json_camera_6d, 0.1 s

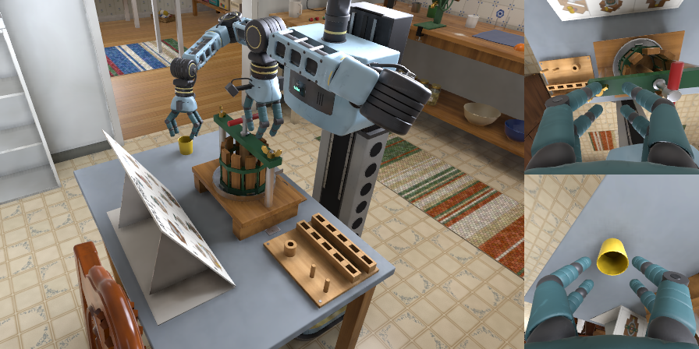R -275 -147 1315, -8 91 41, 98 15 -13, 54, tips 19 -35 131, 19 35 131, -19 35 131, -19 -35 131. L -1 -112 902, -4 81 59, -45 -54 71, 26, tips 19 21 131, 19 -21 131, -19 -21 131, -19 21 131. Base. Camera 734, 4 -81 -59
{"right": {"position": [-0.275, -0.147, 1.315], "rotation": [0.181, -0.388, 0.904, 0.980, 0.146, -0.134], "gripper": 0.054, "thumb": [0.019, -0.035, 0.131], "index": [0.019, 0.035, 0.131], "middle": [-0.019, 0.035, 0.131], "ring": [-0.019, -0.035, 0.131]}, "left": {"position": [-0.001, -0.112, 0.902], "rotation": [-0.890, 0.242, -0.387, -0.455, -0.536, 0.711], "gripper": 0.026, "thumb": [0.019, 0.021, 0.131], "index": [0.019, -0.021, 0.131], "middle": [-0.019, -0.021, 0.131], "ring": [-0.019, 0.021, 0.131]}, "base": [0.000, 0.000, 0.000]}

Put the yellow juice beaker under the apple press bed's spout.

{"right": {"position": [-0.275, -0.124, 1.332], "rotation": [0.181, -0.387, 0.904, 0.980, 0.147, -0.133], "gripper": 0.054, "thumb": [0.019, -0.035, 0.131], "index": [0.019, 0.035, 0.131], "middle": [-0.019, 0.035, 0.131], "ring": [-0.019, -0.035, 0.131]}, "left": {"position": [-0.001, -0.112, 0.902], "rotation": [-0.890, 0.242, -0.387, -0.455, -0.536, 0.711], "gripper": 0.026, "thumb": [0.019, 0.021, 0.131], "index": [0.019, -0.022, 0.130], "middle": [-0.019, -0.021, 0.132], "ring": [-0.019, 0.021, 0.131]}, "base": [0.000, 0.000, 0.000]}
